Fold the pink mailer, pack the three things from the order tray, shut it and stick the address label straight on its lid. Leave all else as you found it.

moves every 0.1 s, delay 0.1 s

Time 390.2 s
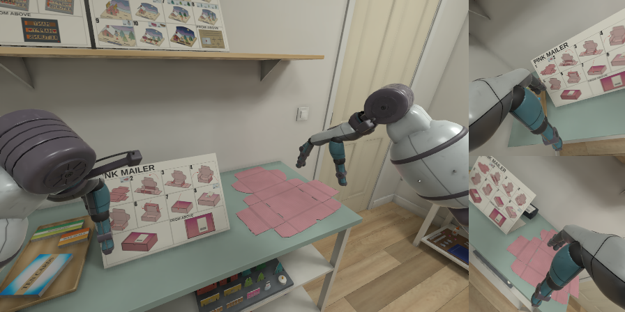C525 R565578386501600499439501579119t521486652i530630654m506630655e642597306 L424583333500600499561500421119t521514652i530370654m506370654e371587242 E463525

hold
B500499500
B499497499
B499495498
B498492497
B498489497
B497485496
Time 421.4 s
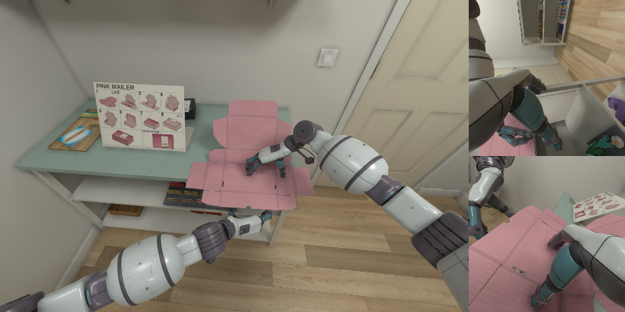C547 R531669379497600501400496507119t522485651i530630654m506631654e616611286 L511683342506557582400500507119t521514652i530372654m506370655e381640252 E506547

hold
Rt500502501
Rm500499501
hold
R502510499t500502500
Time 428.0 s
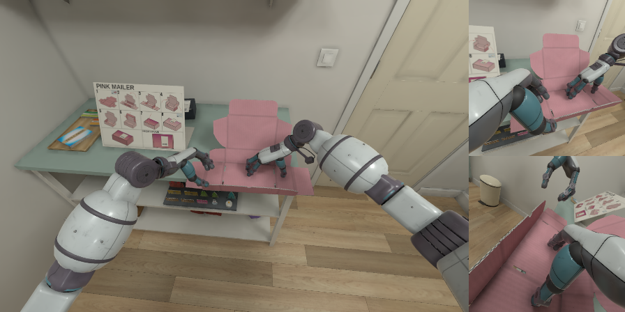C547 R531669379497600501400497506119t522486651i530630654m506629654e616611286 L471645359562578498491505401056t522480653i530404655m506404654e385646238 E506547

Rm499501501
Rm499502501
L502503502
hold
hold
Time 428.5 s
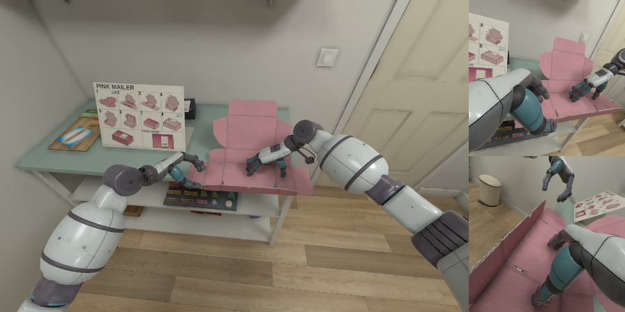C547 R531669379497600501400497506119t522487651i530630654m505631655e616611286 L464648360571571501493508401055t522480653i530404655m506404654e384646232 E506547

L500503503
L500503503
hold
Rm499500500
hold
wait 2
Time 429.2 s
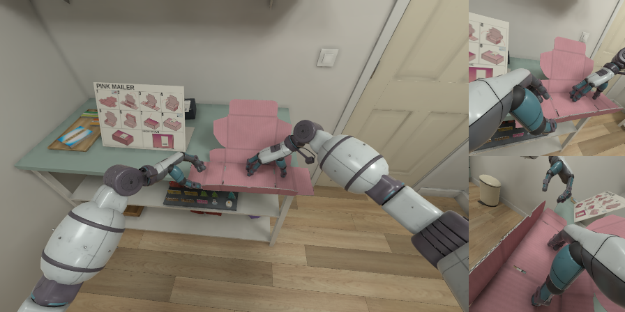C547 R532669379497600501400497506119t522486651i530630654m505630654e616611286 L464649360571571501493508401055t522480653i530404655m506404654e384646232 E506547

hold
hold
Rm500501500
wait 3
Rm499501501
hold
L499512503501501494500
L497530507504502485500
L503542509505501483500
L516539510503500490500
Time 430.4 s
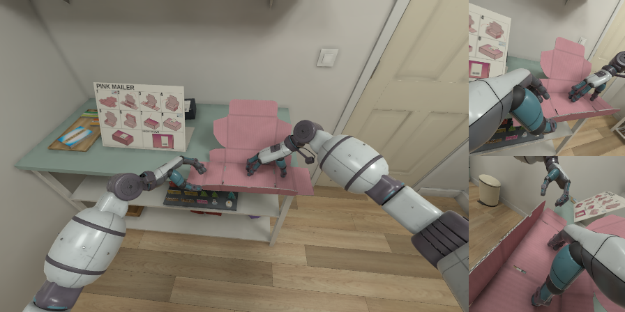C547 R532669380497600501400497507119t522486651i530630654m506630655e616611286 L464656361579561501493512401055t522480653i530404655m506404654e385647229 E506547

L525527518
Rt499506501 L521513533
L518505541
L523502539
Rt499505501 L535502525e529508525
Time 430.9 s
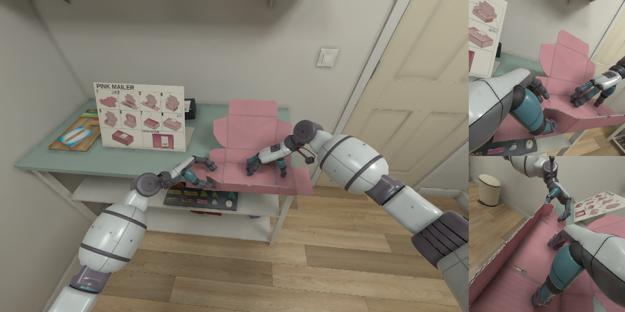C547 R532669380497600501400497507119t522487651i530630654m506631655e616611286 L475664374582557502493514401057t522481653i530404655m506404654e395651238 E506547

L544501510
L543501495t500497500
Rm499501500 L533501485
L519502485
L508502492
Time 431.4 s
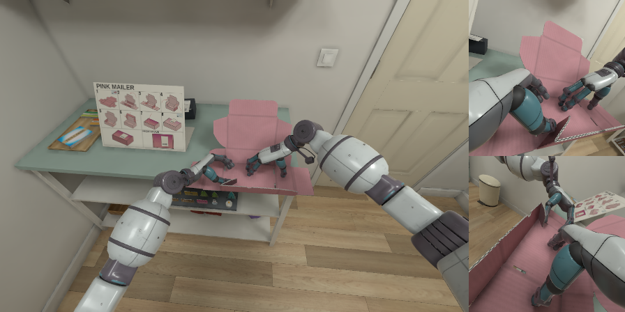C547 R532669379497600501400497507119t522486651i530630654m506630655e616611286 L493664375582557502493514401054t521478653i530404655m506404654e408655243 E506547

L502501499t501501500
hold
Lt501502500
hold
hold
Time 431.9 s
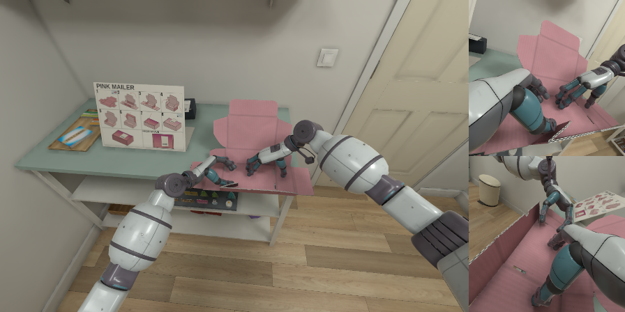C547 R532669379497600501400497507119t522486651i530630654m506630654e616611286 L494664373582557503493514401054t522479653i530404655m506404654e409656241 E506547

L501501501t500502500
hold
Lt500502500
hold
hold
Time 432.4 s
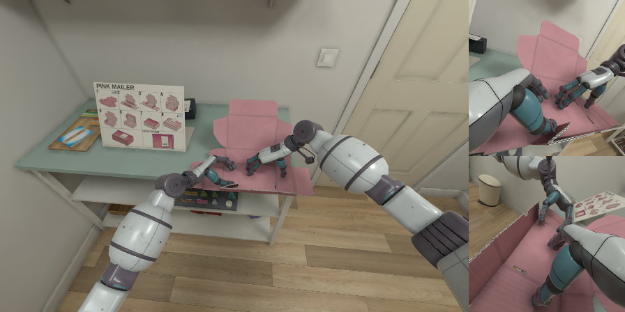C547 R532669380497600501400497507119t522486651i530630654m506630654e616611286 L494664373582557503493514401055t522480653i530404655m506404654e409656241 E506547

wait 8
Rm500501500
L491502507
L474502517
L459501521500499500500
Rt499505501 L451501515
Rm499501500 L451498509499499504500t500499500
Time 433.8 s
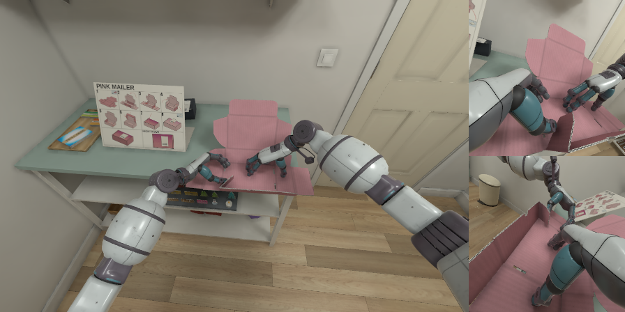C547 R532669380497600501400497507119t522486651i530630654m506631654e616611286 L485664378582557503494514401056t522481653i530404655m506404654e404654244 E506547

L454492511497499511500
Rt498506501 L461488517495499516500e474483522
L469489524495498517500
Rm499501501 L481493533495499515500
L494496543496499511500
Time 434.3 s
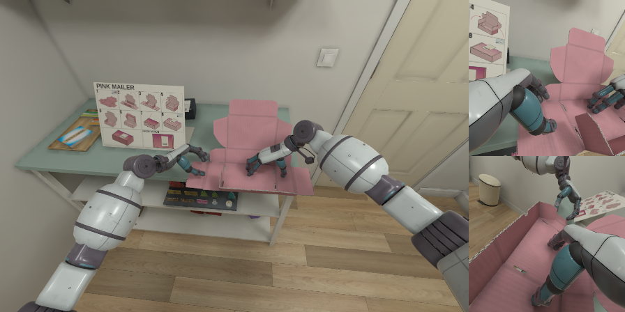C547 R532669379497600501400497507119t521486651i530630654m506631654e617611286 L463660385570571502494508401055t522480653i530404655m506404654e390646251 E506547

L504500546496500508500
L512504541496500505500
L522507528497500500500
Rt499505501 L534512511498499495500
L532513491499499491500
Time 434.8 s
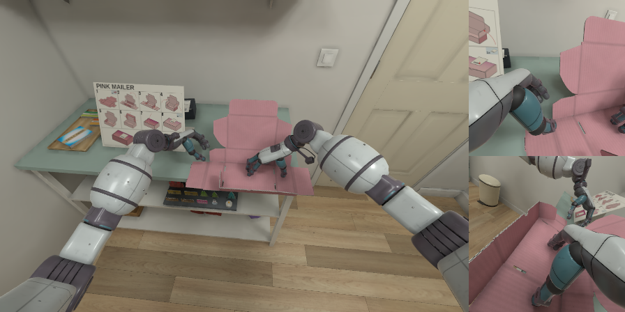C547 R532669379497600501400497507119t522486651i530630654m506631655e616611286 L465660404562578496493500400055t522480653i530404655m506404654e396640273 E506547

L516510473500499490500
L502506462500500489500
L499505458500500487500
L506505461499500487500
Rm500501500 L516505466499500489500i500502500
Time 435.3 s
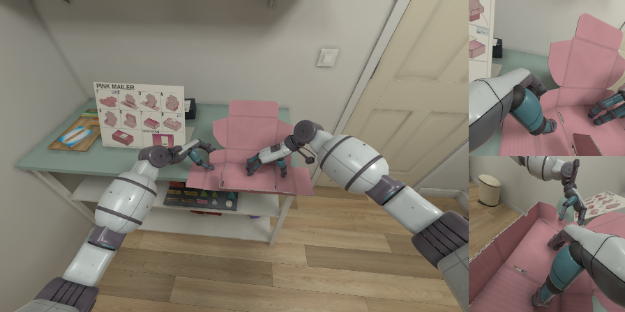C547 R532669379497600501400497507119t521486651i530630654m506630655e617611286 L473663390575566496494501400056t522480653i530402655m506404654e398647259 E506547

L528503475499497493500i500503500
L536503484499492496500
L542503492499486498500e548521475
L543503499500482500500i501502499e561522475
L538502506500482500500e555517483
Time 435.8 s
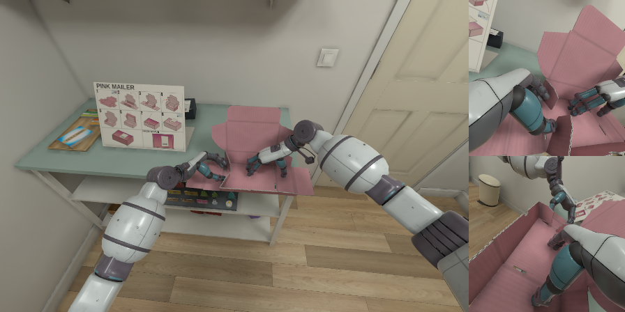C547 R532669379497600501400497507119t522486651i530630654m506630654e617611286 L487664379582557505506500400055t521480653i529405655m506404654e409656243 E506547

L528502512500484500500e540510494
L517502513500489500500i500499500e526505500
L508502509i500498501e513501501
L503502504500498501500e504500501
Le501500500
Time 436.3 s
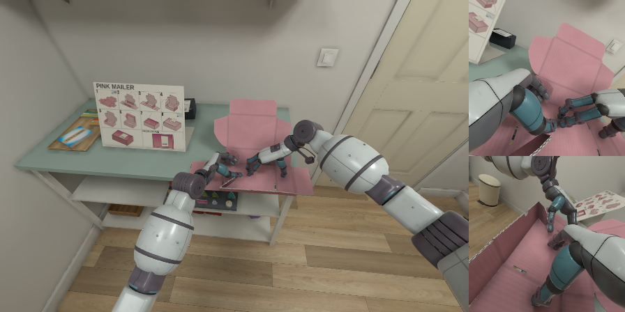C547 R532669379497600501400497507119t522486651i530630654m506631654e616611286 L499664383579557523528500404054t521479653i530405654m506404654e427660239 E506547

Rm499500500
Li499499500
Rm499500501
Rm499500501
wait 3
Lt500501500
hold
Li501499500
Lt499501500
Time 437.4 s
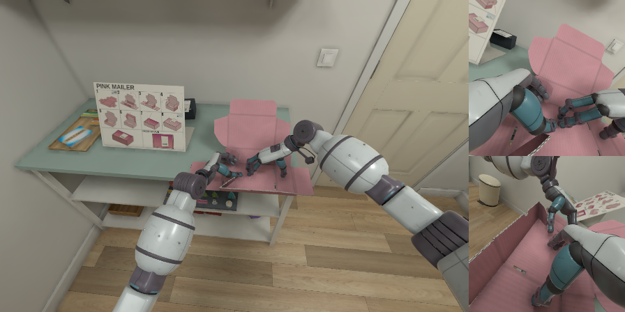C547 R532669380497600501400497507119t522486651i530630654m506630654e616611286 L499664383578557524529500404055t522480653i529404655m506404654e428660239 E506547

hold
L500501502
Rt499509503i500499500m499499500 Lt499500500
Rt500515503i500496501m500496500 L489502498500506500500t500498500i500501500e482497502
R501512499t500518503i500493501m500492500 L474502491500515500500t501493500i499504500m500502500e455490507
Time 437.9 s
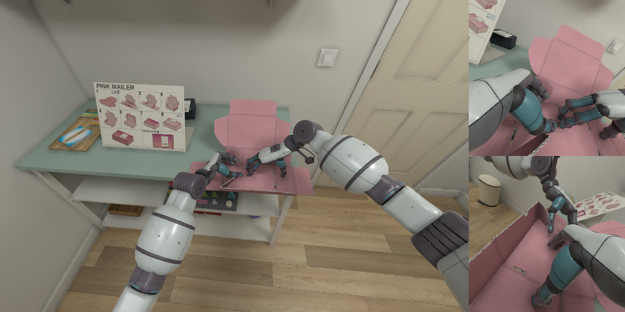C547 R531669379497600501400497507119t521486651i530629654m506630654e616611286 L499664383579557523528500404055t521480653i530404655m506404654e428660239 E506547

Rt500519502i500491500m500489500 L466501492500518500500t501488498i499508499m500504499e439484513
R499511499t500519502i500490500m500486501 L469499498500516500500t501489498i500508499m500505499
Rt500518502i500491500m500486501 L475500501499513500500t500497500i500504500m500503500
R499511499t500516501i500490500m500487501 L477500502499512499500t499503501i500499500
Rt500515501i500490500m500487500 L473498503499510499500t499506501i500497500m500499500
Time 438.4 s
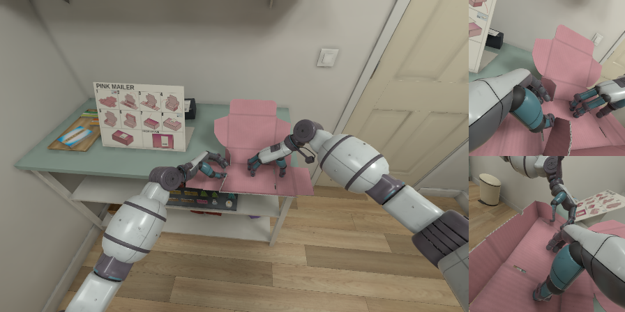C547 R532668379498600501400498507101t522494653i530614655m506619654e617610286 L485664379582558502502501400036t522467652i530412654m506409654e404653245 E506547

R499511499t500515501i500489500m500488500 L467494504500507500500t499506501i500496500m500498500
R498495499t500515501i500490500m500488500e504499497 L471475502500504507500t500505501i500498501m500500501
R498473499t500516501i500489500m500489500e509491500 L483452499501502517500t500506501i500496501m500498501
R499456500t500512500i500496500m500495500 L497448499503505520500
R501468499t500509500i500497500m500495500 L503471498502505513500t500503500i500498500
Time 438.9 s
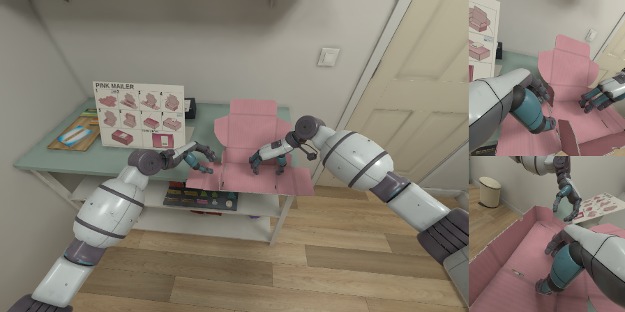C547 R532661378496600501400496507068t522511654i530598655m506600654e619608285 L473650378573569496493501400048t521476653i530407655m506407655e388644251 E506547

R501492498t500501500i500498500m500499500
Rt501510499i500490499m500495499 L500503499499501500500
Rt500501500i500499500m500498500
Rt500503500
Rt499501500 L501501500
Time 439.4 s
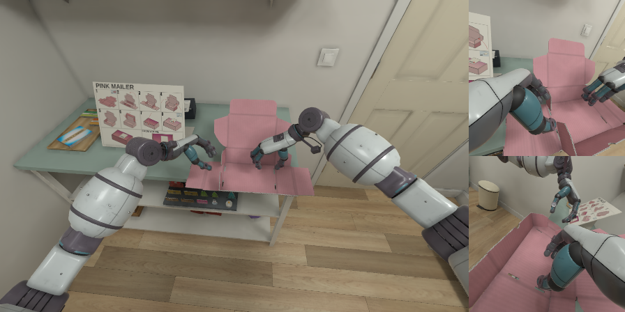C547 R532655379495600501400495507055t522519653i530593654m506596654e620606286 L473647378567574493489501401051t521478653i530406655m506406655e385640257 E506547

R500501499i500502500
R500498500t500501500 L500499500500501501500
R500486499 L504495499502506505500
R502473497499501500500 L509490498504513509500
R507472493496508501500 L516490499505521512500
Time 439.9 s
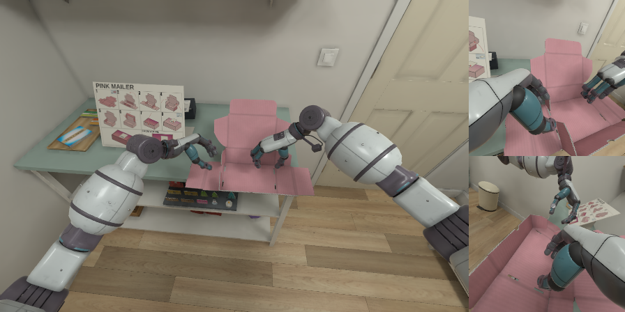C547 R532651378495600501400495507055t521520653i530596654m506596654e620605287 L475645378564577491483502402051t521478653i530406655m506406655e384639259 E506547

R514482489493517503500 L521494500506527514500
R519491486490524504500 L524495500506530514500
R521493485489526504500 L524495500507531514500
R521494483489526504500 L524496500508532514500
R520494484489526504500e527493470 L524498500509532513500
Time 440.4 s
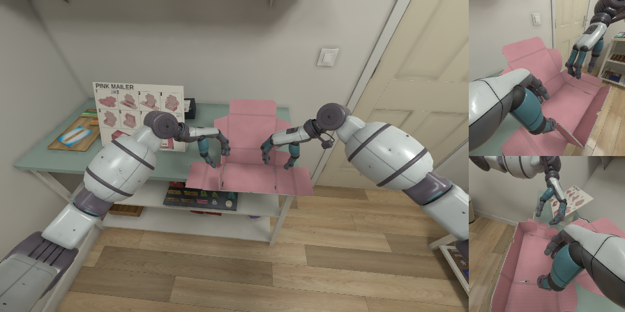C547 R539643372489599489409494542055t521520653i530596654m506596654e630603278 L484642377534591476437503422051t521478653i530406655m506406655e384628280 E506547

R520495484489527504500 L524501500510531510500
R520495484490527504500 L526505500512531507500
R518499483492527506500 L526508500513531505500
R516501485494526508500 L526507500513532505500
R513505484495526510500 L525507500513531505500
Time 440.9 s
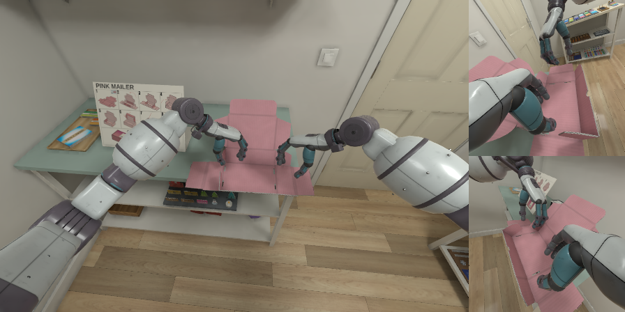C547 R549641363473594481440499580055t521520653i530596654m506596654e643599262 L496644377508599485405503469051t521478653i530406655m506406655e394621297 E506547

R512506485497527511500 L524510500513530505500
R511507484497527510500 L517528500509521504500
R510506484497527510500 L508546499505511502500
R509507484497527510500 L502550499
R510507484497526511500 L500541500
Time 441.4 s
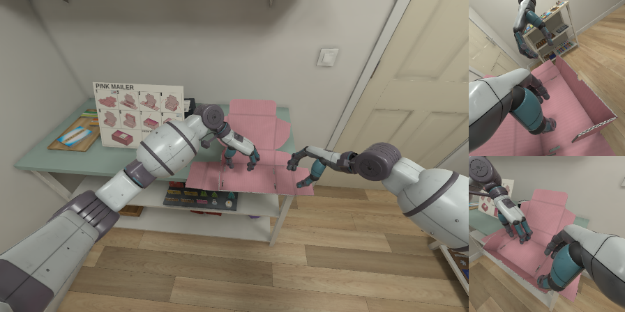C547 R553643356450586494484498599055t521520653i530596654m506596654e651599242 L504659378499600500400499506051t521478653i530406655m506406655e404620304 E506547

R516513487501517516500e509496461 L500528501500500500500
R522521491506508520500e512489464 L500521500
R520518497507503515500e509489477 L501512500
R511510500503501507500e503496491
Lm500499500
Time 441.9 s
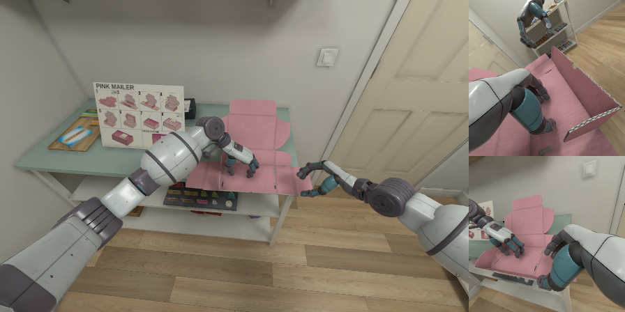C547 R560649352430571510507493599055t521520653i530596654m506596654e656596225 L504668379500600500400500507051t521479653i530408654m506407655e405625302 E506547

hold
Li500497501
Re496508497
Re491518492
Re487525489 Lt501499500
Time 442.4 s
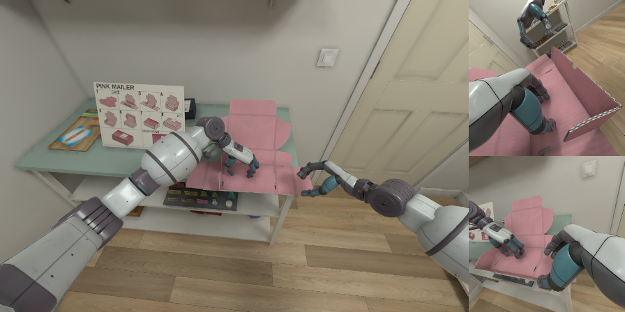C547 R561649352430571510507493600055t521520653i530596654m506596654e656598224 L504668379500600500400500507051t521479653i530408654m506406654e406624302 E506547

Re485528489 Li500496500
Re484529489
Re481530489 Lt501499500
Re479530490 Lt501499500i500496501
Re476531490
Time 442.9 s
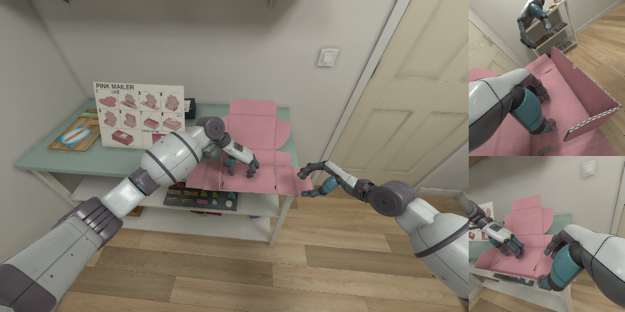C547 R561649352430570509507493600055t521520653i530596654m506596654e648611218 L504668379499600500400499507051t521478653i530407654m506406654e406624302 E506547

Re474532491
Re472533492
Re470533493 Li500495501
Re467532494 Lm500501500
Re465531496
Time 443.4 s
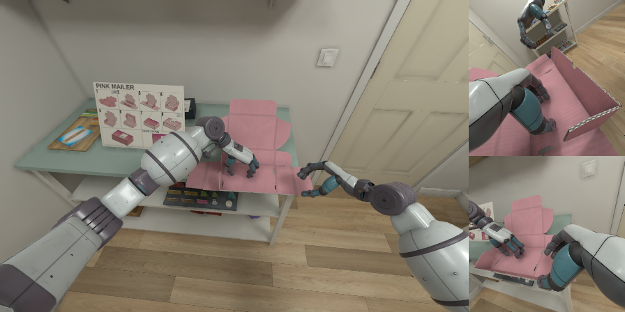C547 R561649352430570510507493600055t521520653i530596654m506596654e635628213 L504668379500600500400500507051t521478653i530407654m506406654e406624302 E506547

Re464530497
Re462529499
Re461528501
Re465523502 Li500494501m500499500
R500502501
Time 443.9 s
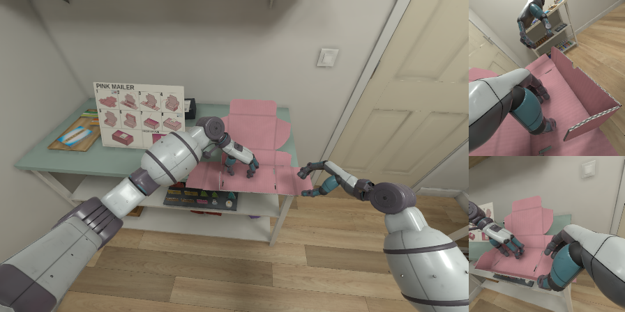C547 R561649352429570510507493600055t521520653i530596654m506596654e616643212 L504668379500600500400500507051t521478653i530407654m506407654e406624302 E506547

hold
hold
R501504500501500502500 Lt501499501
R502520495504499509500
R502536491508499516500e474513472
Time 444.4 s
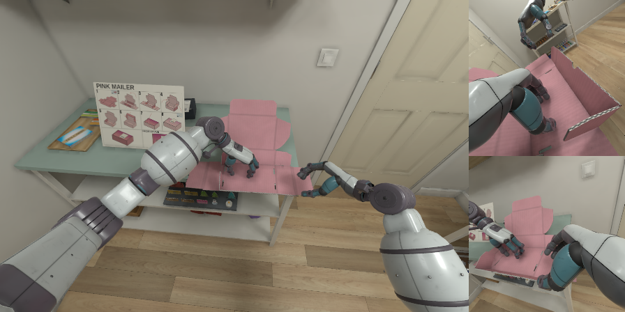C547 R561650352428569510506492599055t521520653i530596654m506596654e611646212 L504668379500600500400500507051t521477653i530407655m506406654e406624302 E506547

R491541501506500513500 Lt501500500i500494501
R479534516503501506500
R482519532
R494509539 Lt501500500
R498501541
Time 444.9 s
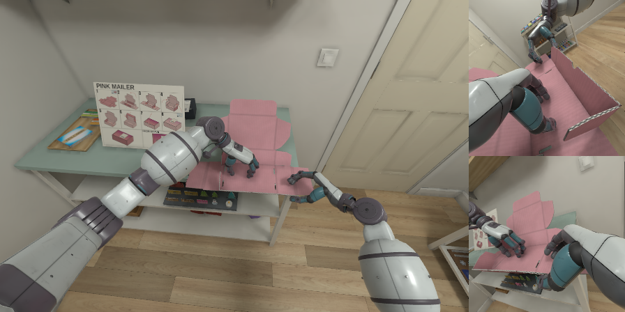C547 R555664358419557514508486599056t521520653i530596654m506596654e599652210 L504668379500600500400500507051t522477653i530406655m506406654e406624302 E506547

R491501538
R479501531 L500509499t500501500i500493501
R468501523t500502500
R462501512
R461500503t500502500
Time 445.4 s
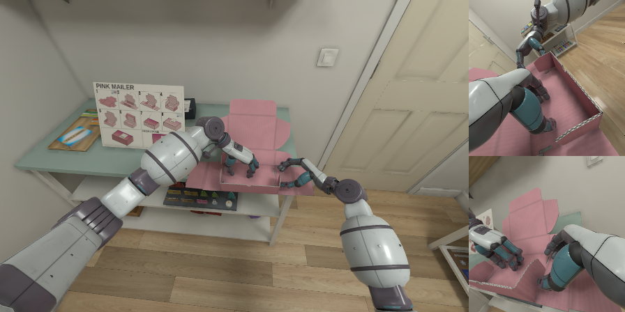C547 R545664374419557514507486599056t521519653i530596654m506596654e595653227 L504668379500600500400500507051t522478653i530407655m506406654e406624301 E506547

R468501492 Li500492500
R478501487
R489501490t501500500
R496500497500500501500 Lt500502500
R500502500t501499500
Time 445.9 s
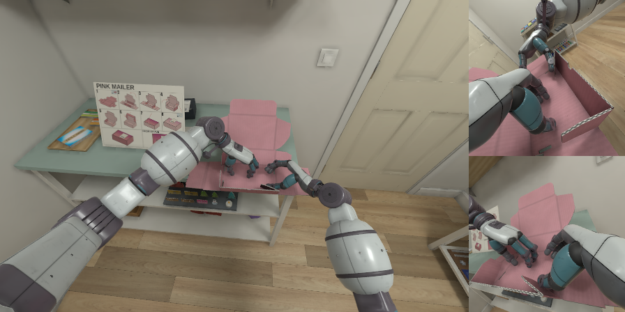C547 R533664370419557515508486599054t521522653i530596654m506596654e588656225 L504668379499600500400499507051t521477653i530406654m506406654e406624302 E506547

hold
Rt500498500 Lt500502500
hold
R501501501 Li500493501
Rt499498500e497501500 Lt500503500
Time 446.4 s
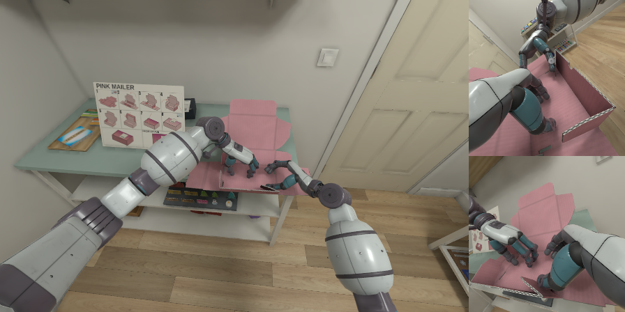C547 R533664370419557514508486599054t522521653i530596654m506596654e588656225 L504668379500600500400500507051t521477653i530406654m506406654e406624302 E506547

Lm500501500
R501502500t499498500
hold
Rt499498500
hold
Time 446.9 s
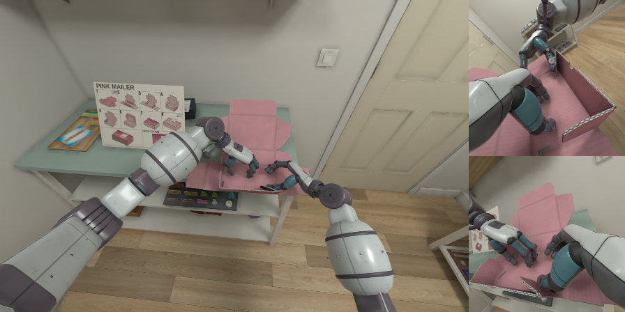C547 R534664370419557514508486599055t522520653i530596654m506596654e587656224 L504668379500600500400500507051t521478653i530406654m506407654e406624301 E506547

R510501505 Li501492502m500499500
R528501511
R543501512 Lt500502501
R550501505 Lt500499500
R550497502498500496500t500501500 Lt500498500
R549491504495501488500
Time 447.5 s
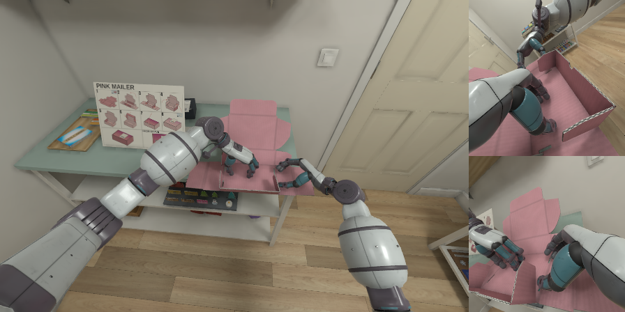C547 R548665373419556514508486599056t521519653i530596654m506596654e595653227 L504668379500600500400500507054t521480653i530406655m506406654e406624301 E506547

R543486513493502483500e533481519 Lt500498500
R535488522493502484500 Lt500498500i500492500
R523493533493501487500
R513497544494500490500 Lt500498500
R503500548495500493500
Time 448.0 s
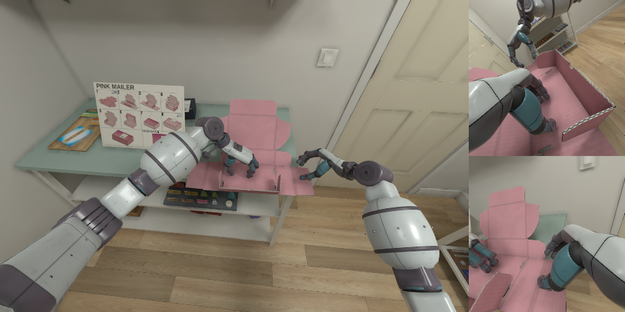C547 R569660381434575509507494600056t521520653i530596654m506596654e609644238 L504668379500600500400500507052t521478653i530406655m506406654e406624302 E506547

R496502546496501495500
R484506534498501500500
R468511518500501506500
R465514495501500509500
R479509474501500509500
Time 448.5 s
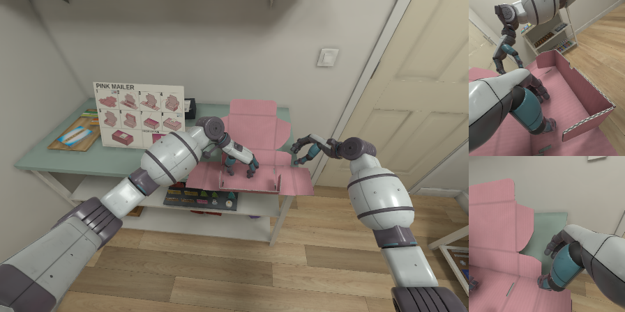C547 R564662399436577504507500600056t521520653i530596654m506596654e603640258 L504668378500600500400500507052t521478653i530406654m506406654e406624301 E506547

R493504460501501510500
R496504455501500512500
R491505458501500512500
R482504463501500512500
R471504473501502509500i500498500
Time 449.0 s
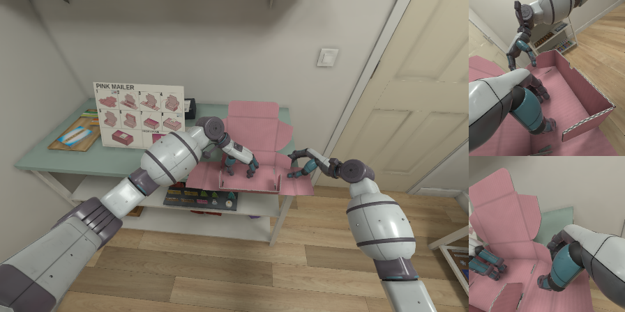C547 R556664381424564506508500600056t521520653i530598655m506596654e601648240 L504668379500600500400500507052t521478653i530406654m506406654e406624302 E506547

R463503485500507505500i500497500e470517475 Li500494501
R457502496500513502500e456520480
R455502503500518501500
R460502509500519501500t501500500i501499500e442518489
R471501516500517500500e456511498
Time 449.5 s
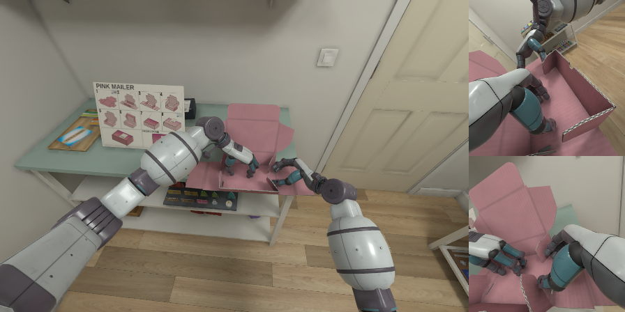C547 R538664375421557521525500597055t521520653i529595655m506596654e583657226 L504668379500600500400500507052t521478653i530406655m506406654e406624302 E506547

R483501516500512500500e474505504 Lt501498500
hold
Ri500501500 Lt501499500
hold
hold
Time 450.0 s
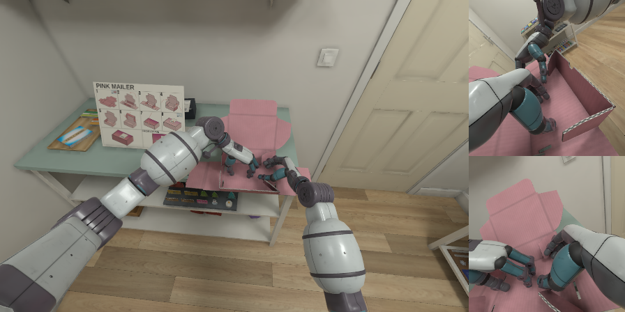C547 R530664380425557534541500591054t522520653i530594655m506596654e571660226 L504668378500600500400500507052t521478653i530406655m506406654e406624301 E506547

R514501493500491500500i499500500
R527501486500484500500t500505500i499497500m500499500
R534500488500483500500t500509499i500494499m500497499
R527500494499485500500t500512498i500492499m500496499 Li500495501
R523499499499487500500t500507499i500496500m500496500
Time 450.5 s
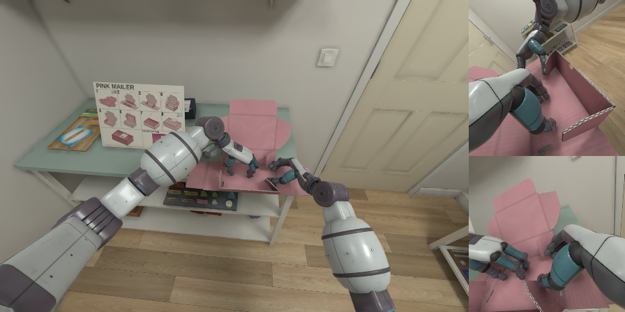C547 R537664375421557522526499597048t522525653i530591654m506595654e590655226 L504668379500600500400500507051t521478653i530406655m506406654e405624301 E506547

R523499499500488500500t500501500i500501500
R529497498500491501500t500496501m500500501
R534490498499494499500t500495501i500504500 L501505500
R525469497499497491500t500492501i500505501m500502500e527484506 L501483499t500501500
R512451497499498483500m500502500e528480514 L500459499
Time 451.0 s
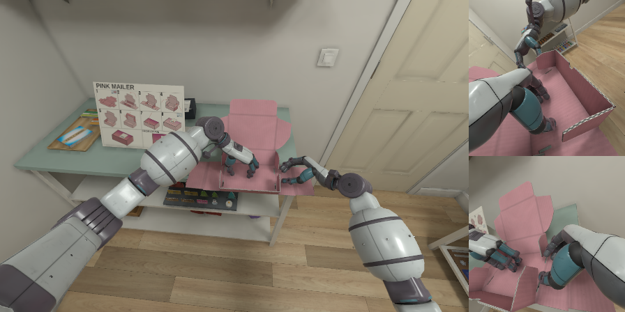C547 R551662373419558507508500600042t522528652i530590654m506592654e608646231 L504668378500600500400500507050t522477653i530406655m506406654e406624301 E506547

R501461498499499486500e519484513 L499460500i500501499
R499485498 L498484499i500505499
Li500505499
hold
R500500501500500500500
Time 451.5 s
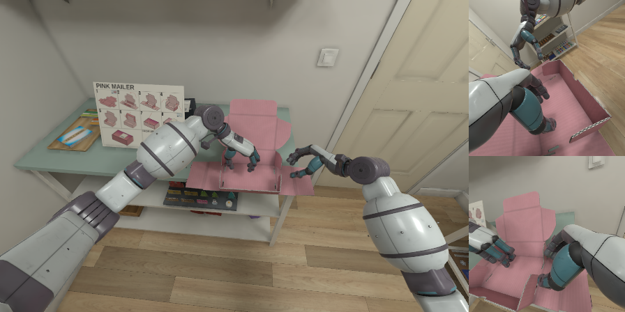C547 R555649371429571505507500600051t522522653i530594655m506594654e616641234 L504656378499600500400499507052t522478653i530405655m506406654e404621304 E506547

R494494501500495494500 L497486498
R485483502501488487500 L493465497501501500500
R477478505502482482500 L476462491505504499500
R471487505502477481500 L456482481508508498500
R467495505503474481500 L440497474509509498500
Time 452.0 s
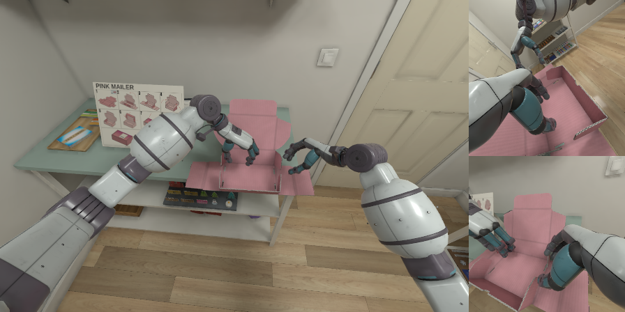C547 R550644372441580497492498600051t522522653i530594655m506594654e618636244 L500645377499600504400499509051t522478653i530406655m506406654e399618304 E506547

R466496505505473482500 L437498473510510497500
R469500505507473483500 L439504472510510497500
R472505505509474484500 L443514471509510497500
R473508505511474485500 L448526471508509498500
R472508505511474485500 L451534472508508498500
